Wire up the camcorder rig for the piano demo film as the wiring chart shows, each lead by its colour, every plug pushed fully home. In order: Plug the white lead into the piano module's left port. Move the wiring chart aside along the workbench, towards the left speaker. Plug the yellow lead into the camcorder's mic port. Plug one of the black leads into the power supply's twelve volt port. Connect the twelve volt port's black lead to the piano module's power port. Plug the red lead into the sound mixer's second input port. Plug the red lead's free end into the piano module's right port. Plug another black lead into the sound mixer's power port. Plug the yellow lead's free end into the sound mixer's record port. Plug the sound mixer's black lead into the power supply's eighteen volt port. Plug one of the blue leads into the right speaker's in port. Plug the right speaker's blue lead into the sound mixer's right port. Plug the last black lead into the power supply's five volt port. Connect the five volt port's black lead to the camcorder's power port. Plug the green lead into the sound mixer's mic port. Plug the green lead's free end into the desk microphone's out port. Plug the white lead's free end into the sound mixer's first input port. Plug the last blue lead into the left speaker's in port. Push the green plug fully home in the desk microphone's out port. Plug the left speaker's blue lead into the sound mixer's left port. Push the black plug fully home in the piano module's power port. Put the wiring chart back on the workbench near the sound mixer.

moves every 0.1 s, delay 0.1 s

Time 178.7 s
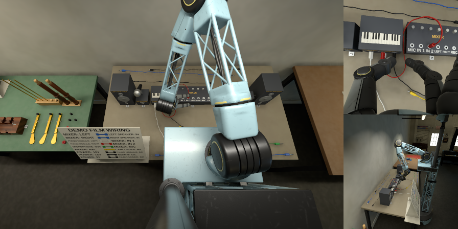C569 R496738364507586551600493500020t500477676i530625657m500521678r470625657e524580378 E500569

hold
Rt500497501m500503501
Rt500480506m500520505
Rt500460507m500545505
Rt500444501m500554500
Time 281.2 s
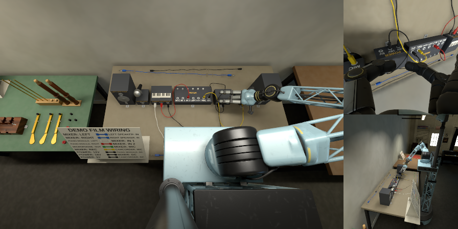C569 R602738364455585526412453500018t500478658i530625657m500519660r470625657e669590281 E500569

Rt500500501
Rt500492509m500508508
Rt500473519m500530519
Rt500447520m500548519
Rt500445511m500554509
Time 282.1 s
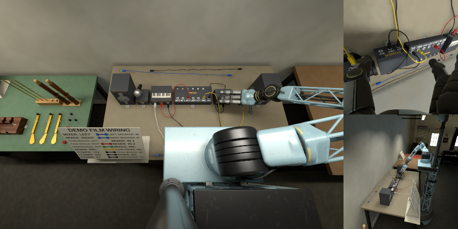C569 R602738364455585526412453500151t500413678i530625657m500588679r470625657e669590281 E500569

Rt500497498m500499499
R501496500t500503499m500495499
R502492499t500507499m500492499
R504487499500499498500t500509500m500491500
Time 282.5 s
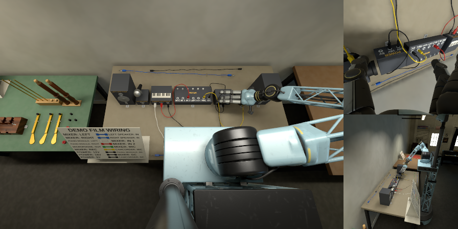C569 R602737364455585526412453500151t500412676i530625657m500586678r470625657e669589280 E500569

R506483499500498496500t500510500m500491500
R508481502501496492500t500509500m500490500
R508483504501494489500t500508500m500490500
R506488506501494488500t500506500m500489500
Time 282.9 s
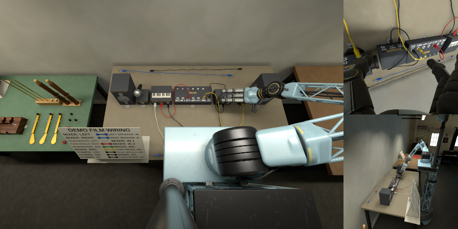C569 R605730364461589525408461496126t500423676i530625657m500573678r470625657e663574286 E500569

R505493507501494488500t500506499m500489500e466456547
R505495507501494489500t500507499m500489500e466464545
R504497506500495491500t500507500m500489500e468471540
R503498505500496493500t500508500m500489500
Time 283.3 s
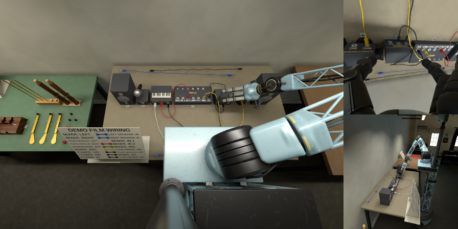C569 R608727367474594524404477487105t500431676i530625657m500560678r470625657e650559304 E500569

R502499505500497494500t500509500m500489500
R502499505500497494500t500509500m500489500
R502499505500497494500t500509500m500489500e453478548
R502499505500497494500t500509500m500488500e453481545
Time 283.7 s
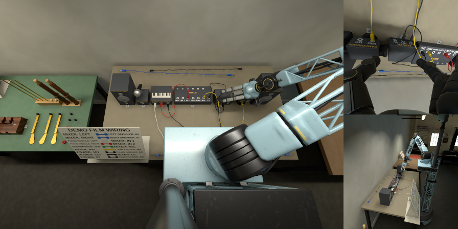C569 R609727369481595523403485482083t500440676i530625657m500546678r470625657e634550321 E500569

R502499504499497495500t500509500m500488500e456486539
R503499504499498495500t500509500m500488500e458490536
R503499507500497493500t500510500m500489500e457492535
R503500508500496492500t500511500m500490500e456494533
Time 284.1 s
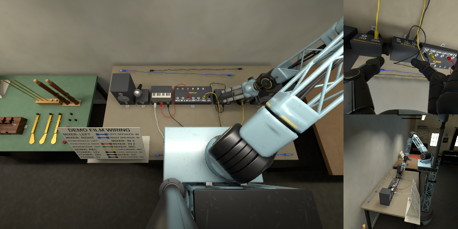C569 R610727371487597522403492478058t500450676i530625657m500532678r470625657e617546336 E500569

R503500508499496492500t500512500m500495500e456497532
R504500509499495492500t500512500m500496500e454498531
R504500510499495491500t500512500
R504501512498495490500t500512500
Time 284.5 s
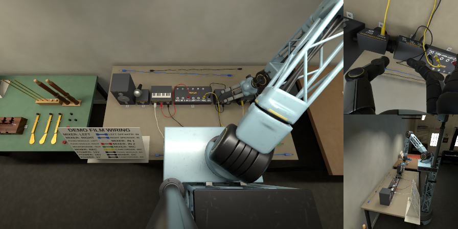C569 R612727374496598521404502471037t500463676i530625657m500524678r470625657e599545349 E500569

R504501513498494490500t500504499i500499501m500494498
R505501514498494490500t500511496i500495504m500481493r500497503
R505502515498494489500t500503500i500501500m500501500r500500499
R504502516497493488500t500503500i500501500m500501501r500500499
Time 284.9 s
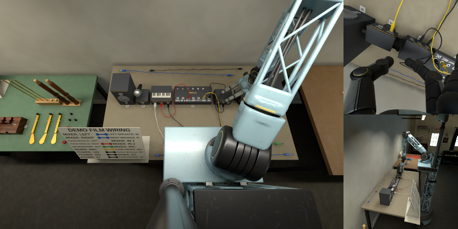C569 R614727379506598519408513464021t500472675i530623658m500516676r470624658e585547356 E500569

R504502518497492487500t500500502i500502498m500510504r500502498
R506503521496491486500t500500501
R506503524495490485500i500502498m500504501
R506503527494490485500i500503497
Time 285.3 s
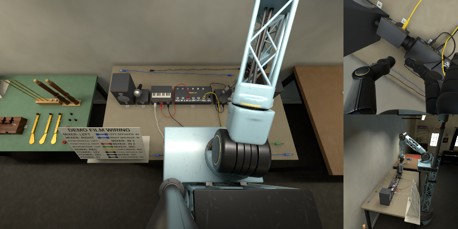C569 R617728388523596516418528450024t500475676i530620661m500522678r470625657e556555369 E500569

R505503529494489485500i500503497
R505503529493489485500i500505496
R504504530492489486500i500503497
R503505532491489487500i500505496
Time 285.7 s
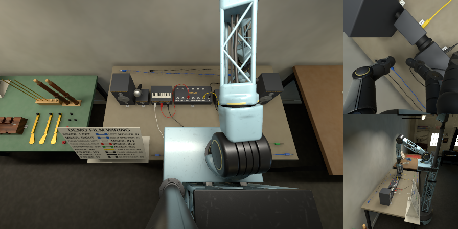C569 R620729399538592513432537437025t500474676i530620661m500523678r470625657e541564374 E500569

R503506532490489488500i500504496
R500508534489488489500
R498511535489488490500i500504496
R496514536488489491500e508522510
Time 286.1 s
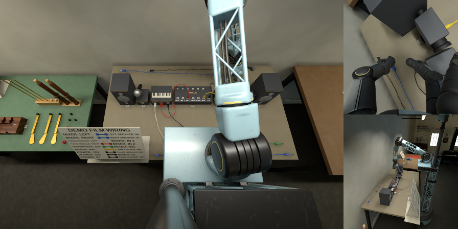C569 R621732415553585507454536419025t500474676i530622660m500523678r470625657e537574378 E500569

R494517536487489493500i500505496e513525511
R491522536487488494500e515529512
R489527535487488496500i500502498e515534512
R487531532487488497500e513540512
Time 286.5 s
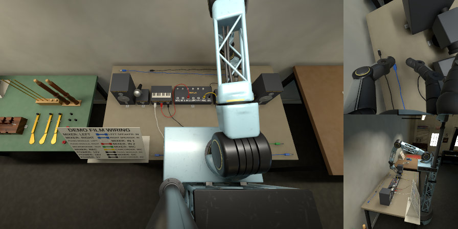C569 R618740430560580501472522406025t500474676i530625657m500523678r470625657e545587383 E500569

R487534529487488497500
R488533523489490498500
R491530517491492499500
R494523510494493499500
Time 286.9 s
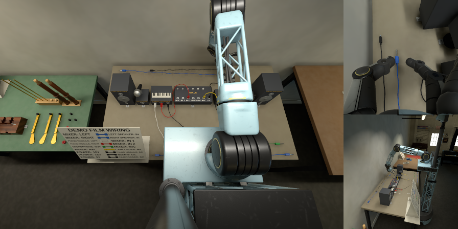C569 R613754442563577495488504401025t500474676i530625657m500523678r470625657e550604387 E500569

R497515505496495500500
R499507502
hold
hold
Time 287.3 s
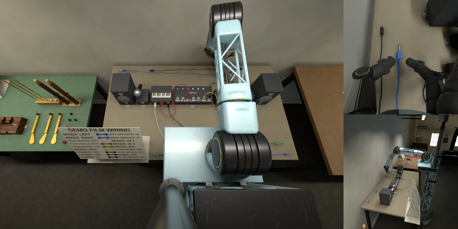C569 R612759444564577494493498400025t500474676i530625657m500523678r470625657e551609388 E500569

hold
R500500500
hold
R501502500
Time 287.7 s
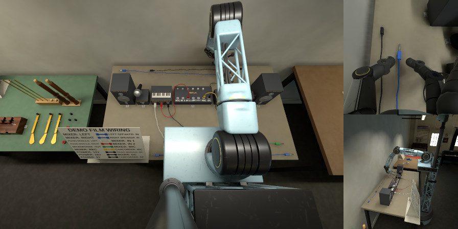C569 R612759444564577495494498400025t500474676i530625657m500523678r470625657e550609388 E500569

R503505500
R507511500
R510516500
R511521500
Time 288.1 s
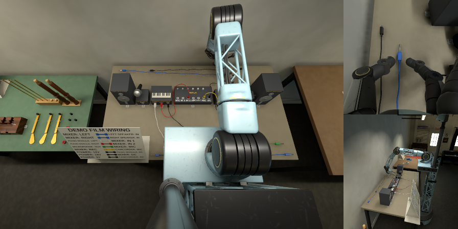C569 R615764444564577494493498400025t500474676i530625657m500523678r470625657e553613388 E500569

R511522500
R508521499
R505516500e499516501
R502511500
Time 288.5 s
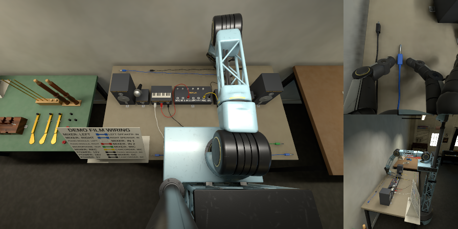C569 R618772444564577494493498400025t500474676i530625657m500523678r470625657e555622388 E500569

R500507500
R500504500
hold
hold
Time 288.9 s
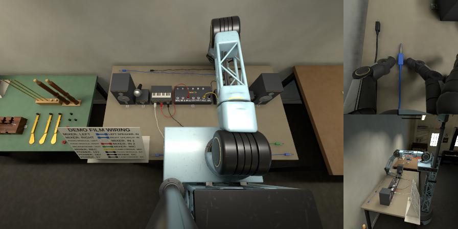C569 R619773445564577495493499400024t500475676i530625657m500523678r470626656e555623389 E500569

Rm500499500
Rt500503500m500496500
Rt500504500m500495500
Rt500504500m500495500
Rt500505500m500495500
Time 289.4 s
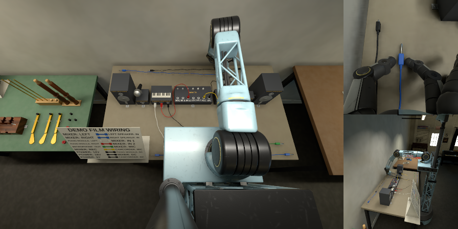C569 R619773445564577495494499400019t500477676i530625657m500519678r470626656e555623388 E500569

Rt500505500m500495500
Rt500505500m500494500
R500504498499500500500t500505500m500494500
Rt500502499m500497499
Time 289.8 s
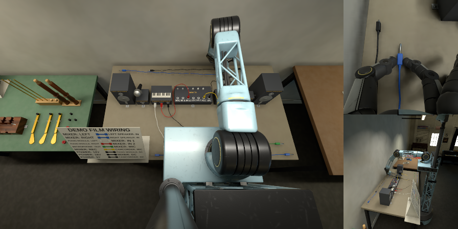C569 R619773445564577495494499400011t500479676i530625657m500514679r470626656e554623389 E500569

Rt500515494i500496504m500479490r500495505
Rt500526488i500493506m500463478r500493506
Rt500532484i500493506m500456471r500493506
Ri500492506r500493506
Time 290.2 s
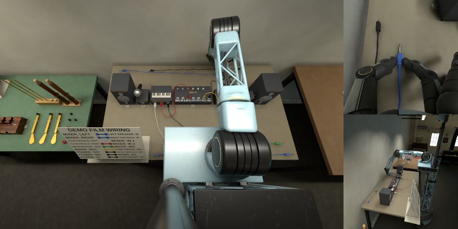C569 R619773445564576495494498400007t500481675i530619662m500511678r470623658e555623389 E500569

R500502498i500492506r500492506
R500501498i500492506
R500496498i500492505r500492506
R500489498i500492505r500492506
